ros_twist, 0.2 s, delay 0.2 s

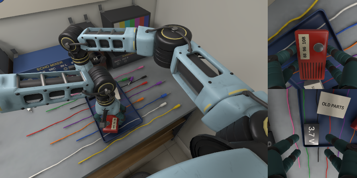R 553 -64 84, 0 1 -100, -100 1 0, 53, tips 19 -35 131, 19 35 131, -19 35 131, -19 -34 131. L 378 -83 34, 0 0 -100, 53 85 0, 52, tips 19 33 130, 19 -35 131, -19 -35 131, -19 34 131. Base. Head -30 50. Camera 122 -39 514, 55 -32 -77, -50 -87 0

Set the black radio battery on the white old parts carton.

right_twist: {linear: {x: 0.000, y: 0.000, z: 0.000}, angular: {x: 0.00, y: 0.00, z: 0.00}}
right_gripper: {position: 0.053}
right_thumb: {thumb_x: 0.000, thumb_y: 0.000, thumb_z: 0.000}
right_index: {index_x: 0.000, index_y: 0.000, index_z: 0.000}
right_middle: {middle_x: 0.000, middle_y: 0.000, middle_z: 0.000}
right_ring: {ring_x: 0.000, ring_y: 0.000, ring_z: 0.000}
left_twist: {linear: {x: 0.004, y: 0.099, z: 0.150}, angular: {x: -0.01, y: -0.01, z: 0.13}}
left_gripper: {position: 0.037}
left_thumb: {thumb_x: 0.000, thumb_y: 0.000, thumb_z: 0.000}
left_index: {index_x: 0.000, index_y: 0.000, index_z: 0.000}
left_middle: {middle_x: 0.000, middle_y: 0.000, middle_z: 0.000}
left_ring: {ring_x: 0.000, ring_y: 0.000, ring_z: 0.000}
cmd_vel: {linear: {x: 0.000, y: 0.000}, angular: {z: 0.00}}
head: {pan: 0.00, tilt: 0.00}
